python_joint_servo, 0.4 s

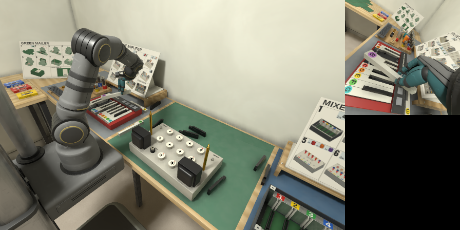R joints 21 21 43 106 28 48 -67, 414 220 167, -21 5 -98, 31 95 -2, 7, tips 13 30 106, 19 50 107, 3 49 106. Torso joints 542. Base. Camera -87 -539 610, 65 51 -56, 64 -77 5
arm.servo_j([0.367, 0.366, 0.748, 1.843, 0.497, 0.846, -1.168])
arm.gripper.move(0.007)
arm.move_thumb(0.013, 0.030, 0.106)
arm.move_index(0.019, 0.050, 0.107)
arm.move_middle(0.003, 0.049, 0.106)
torso.move(0.542)
base.move(0.000, 0.000, 0.000)

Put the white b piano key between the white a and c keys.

arm.servo_j([0.063, 0.735, 0.723, 1.614, 0.267, 0.831, -1.226])
arm.gripper.move(0.000)
arm.move_thumb(0.013, 0.051, 0.098)
arm.move_index(0.017, 0.038, 0.103)
arm.move_middle(0.004, 0.037, 0.100)
